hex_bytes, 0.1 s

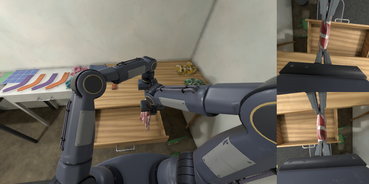R 65 542 326, -3 97 24, 100 0 10, 3. L 54 542 435, 1 99 -16, -99 0 -10, 5. Base. Head -6 49. Camera 1598, 0 75 66, 100 0 0

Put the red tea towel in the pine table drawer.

80681F821800800800FE17F37DF81F800800800EF4800800800800800
